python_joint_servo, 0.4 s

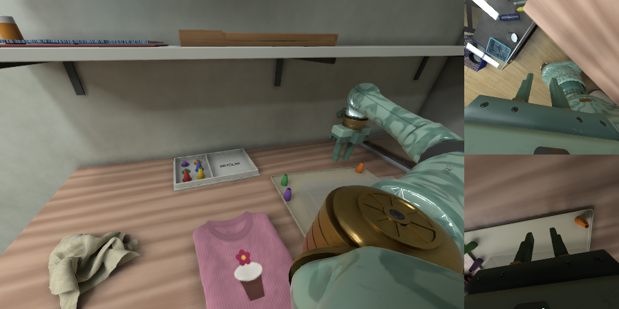R joints 111 124 -83 72 128 -125 40, 120 -758 75, 1 1 -100, -74 -67 -1, 33. L joints 101 50 -64 131 157 -140 116, 402 199 134, 0 0 -100, -34 -94 0, 34. Torso joints 189. Base. Head -60 31. Camera 181 -78 424, 43 -74 -52, -87 -50 0
right.servo_j([1.942, 2.162, -1.445, 1.264, 2.233, -2.183, 0.694])
right.gripper.move(0.033)
left.servo_j([1.767, 0.873, -1.111, 2.284, 2.741, -2.441, 2.027])
left.gripper.move(0.034)
torso.move(0.189)
base.move(0.000, 0.000, 0.000)
head.move(-1.048, 0.543)

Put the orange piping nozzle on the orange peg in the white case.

right.servo_j([1.954, 2.090, -1.387, 0.868, 2.110, -2.175, 0.409])
left.servo_j([1.767, 0.872, -1.112, 2.283, 2.741, -2.442, 2.027])
